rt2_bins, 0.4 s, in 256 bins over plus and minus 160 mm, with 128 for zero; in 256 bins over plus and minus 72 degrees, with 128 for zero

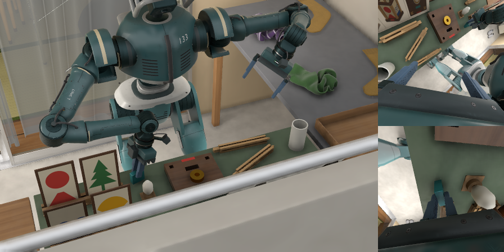R 310 -187 44, 8 -26 -96, 97 26 0, 17. L 295 277 289, -6 -50 -86, -68 -62 40, 110. Base. Camera 1559 -474 1378, -70 27 -66, 36 93 0

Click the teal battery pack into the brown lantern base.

0 132 144 154 132 130 124 254 128 128 128 128 128 128 0 128 128 128
